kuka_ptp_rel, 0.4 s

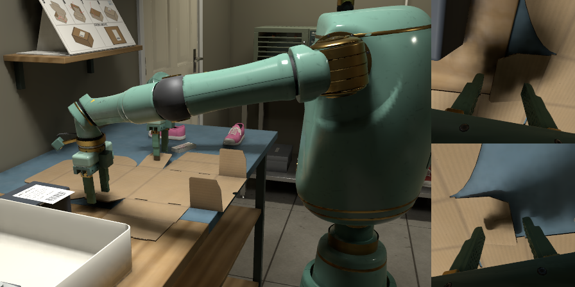R joints 67 11 -41 45 83 -115 57, 619 -191 40, -2 8 -100, 0 -100 -8, 55. L joints 85 17 -94 42 119 -89 50, 624 190 40, -1 -8 -100, -1 -100 8, 55. Torso joints 340. Base. Camera 26 1142 487, 28 -92 -28, -96 -29 1

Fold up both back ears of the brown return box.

R: PTP_REL {A1 -1.94, A2 0.59, A3 3.97, A4 -1.48, A5 2.69, A6 5.33, A7 -6.47}
L: PTP_REL {A1 -3.37, A2 0.55, A3 5.57, A4 -3.32, A5 3.40, A6 2.88, A7 -7.54}
